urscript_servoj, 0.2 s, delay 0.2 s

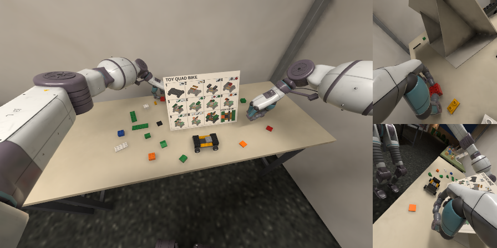R joints 117 59 -100 92 126 -69 -83, 682 -290 127, 1 0 -100, -27 96 0, 0, tips 23 50 131, 31 65 134, 9 55 79. L joints 107 30 -98 39 133 -65 -86, 920 259 15, 1 -1 -100, -16 99 -1, 13, tips 25 -34 133, 27 -80 136, 9 -55 79. Torso joints 419. Base. Head 6 51. Camera 219 8 605, 63 7 -77, 11 -99 0
servoj([2.0357, 1.0292, -1.7503, 1.6085, 2.1968, -1.2128, -1.4513]) # right
rq_move(255) # right
set_thumb([0.023, 0.050, 0.131]) # right
set_index([0.031, 0.065, 0.134]) # right
set_middle([0.009, 0.055, 0.079]) # right
servoj([1.8602, 0.5151, -1.7090, 0.6882, 2.3256, -1.1309, -1.4947]) # left
rq_move(227) # left
set_thumb([0.025, -0.034, 0.133]) # left
set_index([0.027, -0.080, 0.136]) # left
set_middle([0.009, -0.055, 0.079]) # left
set_torso([0.419])
set_base([0.000, 0.000, 0.0000])
set_head([0.1093, 0.8854])

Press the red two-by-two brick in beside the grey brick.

set_thumb([0.023, 0.055, 0.130]) # right
set_index([0.030, 0.061, 0.132]) # right
set_middle([0.009, 0.055, 0.084]) # right
servoj([1.8848, 0.5360, -1.7019, 0.7274, 2.3091, -1.1401, -1.4617]) # left
rq_move(255) # left
set_thumb([0.025, -0.046, 0.129]) # left
set_index([0.028, -0.066, 0.130]) # left
set_base([0.000, 0.000, 0.0002])
